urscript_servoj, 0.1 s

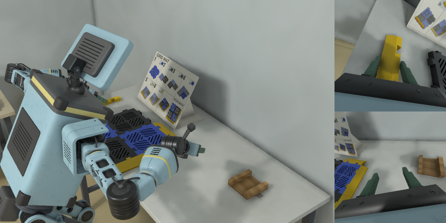R joints 114 102 -79 134 -95 37 11, 466 -373 989, 74 35 -57, 43 -90 0, 66. L joints 113 105 -107 119 -108 20 26, 445 499 824, 73 -16 -66, -1 -97 22, 54. Torso joints 352. Base. Camera -352 -1472 1978, 46 73 -51, 84 -54 -3
servoj([1.9958, 1.7773, -1.3808, 2.3327, -1.6554, 0.6541, 0.1889]) # right
rq_move(102) # right
servoj([1.9773, 1.8378, -1.8661, 2.0795, -1.8774, 0.3430, 0.4532]) # left
rq_move(130) # left
set_torso([0.352])
set_base([0.000, 0.000, 0.0000])

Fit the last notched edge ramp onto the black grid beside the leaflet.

servoj([1.9766, 1.8444, -1.8493, 2.0860, -1.8587, 0.3569, 0.4402]) # left
rq_move(144) # left
